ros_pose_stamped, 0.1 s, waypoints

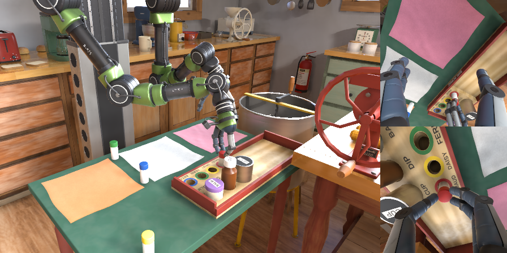R 584 97 89, 0 0 -100, -96 29 0, 21, tips 0 -19 145, 12 19 146, -12 19 146. L 413 241 163, 0 0 -100, 86 51 0, 126, tips 0 75 145, 12 -74 147, -12 -74 147. Base. Camera 1152 -595 582, -67 62 -41, 67 74 2
right_pose: {position: {x: 0.5838, y: 0.0972, z: 0.0887}, orientation: {x: 0.596, y: -0.803, z: -0.001, w: 0.002}}
right_gripper: {position: 0.0206}
right_thumb: {thumb_x: 0.0000, thumb_y: -0.0186, thumb_z: 0.1446}
right_index: {index_x: 0.0115, index_y: 0.0194, index_z: 0.1460}
right_middle: {middle_x: -0.0115, middle_y: 0.0187, middle_z: 0.1461}
left_pose: {position: {x: 0.4131, y: 0.2410, z: 0.1627}, orientation: {x: -0.495, y: -0.869, z: 0.001, w: 0.002}}
left_gripper: {position: 0.1261}
left_thumb: {thumb_x: 0.0000, thumb_y: 0.0752, thumb_z: 0.1454}
left_index: {index_x: 0.0115, index_y: -0.0741, index_z: 0.1465}
left_middle: {middle_x: -0.0115, middle_y: -0.0741, middle_z: 0.1465}
base: {forward: 0.0000, left: 0.0000, turn_left: 0.000}

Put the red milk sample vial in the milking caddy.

right_pose: {position: {x: 0.5839, y: 0.0971, z: 0.0854}, orientation: {x: 0.593, y: -0.805, z: 0.000, w: 0.000}}
right_gripper: {position: 0.0057}
right_thumb: {thumb_x: 0.0000, thumb_y: -0.0093, thumb_z: 0.1415}
right_index: {index_x: 0.0115, index_y: 0.0121, index_z: 0.1436}
right_middle: {middle_x: -0.0115, middle_y: 0.0114, middle_z: 0.1436}
left_pose: {position: {x: 0.4131, y: 0.2407, z: 0.1628}, orientation: {x: -0.495, y: -0.869, z: 0.001, w: 0.002}}
base: {forward: 0.0003, left: 0.0001, turn_left: 0.000}
